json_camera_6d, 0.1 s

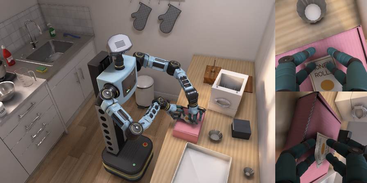R 320 169 1595, 81 43 41, 59 -63 -51, 20, tips 19 -18 131, 19 18 131, -19 18 131, -19 -18 131. L 418 205 1555, 27 84 48, -69 51 -51, 22, tips 18 19 132, 19 -19 131, -19 -19 131, -19 19 131. Base. Camera 1306, -7 -76 -65
{"right": {"position": [0.320, 0.169, 1.595], "rotation": [-0.038, -0.651, 0.758, 0.589, -0.627, -0.510], "gripper": 0.020, "thumb": [0.019, -0.018, 0.131], "index": [0.019, 0.018, 0.131], "middle": [-0.019, 0.018, 0.131], "ring": [-0.019, -0.018, 0.131]}, "left": {"position": [0.418, 0.205, 1.555], "rotation": [0.669, 0.195, -0.717, -0.693, 0.511, -0.508], "gripper": 0.022, "thumb": [0.018, 0.019, 0.132], "index": [0.019, -0.019, 0.131], "middle": [-0.019, -0.019, 0.131], "ring": [-0.019, 0.019, 0.131]}, "base": [0.000, 0.000, 0.000]}

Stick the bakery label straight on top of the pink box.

{"right": {"position": [0.320, 0.170, 1.595], "rotation": [-0.038, -0.651, 0.758, 0.589, -0.627, -0.510], "gripper": 0.021, "thumb": [0.019, -0.018, 0.131], "index": [0.019, 0.019, 0.131], "middle": [-0.019, 0.018, 0.131], "ring": [-0.019, -0.018, 0.131]}, "left": {"position": [0.411, 0.212, 1.566], "rotation": [0.689, 0.197, -0.697, -0.676, 0.522, -0.521], "gripper": 0.022, "thumb": [0.018, 0.020, 0.132], "index": [0.019, -0.019, 0.131], "middle": [-0.019, -0.019, 0.131], "ring": [-0.019, 0.019, 0.131]}, "base": [0.000, 0.000, 0.000]}
